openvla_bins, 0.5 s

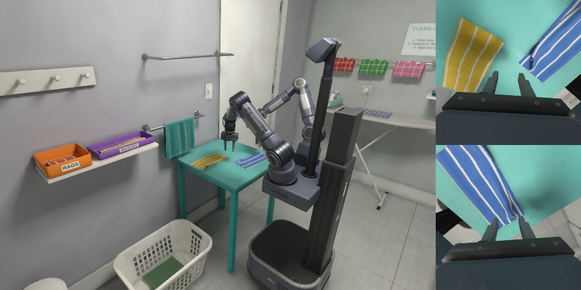R 292 -7 1766, -1 92 40, -25 -39 89, 44. L 78 29 1671, -1 92 40, 96 12 -26, 44. Base. Camera 796, 1 -92 -40

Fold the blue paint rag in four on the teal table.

111 136 104 128 191 155 103 83 122 130 130 65 100 101 128 128 128
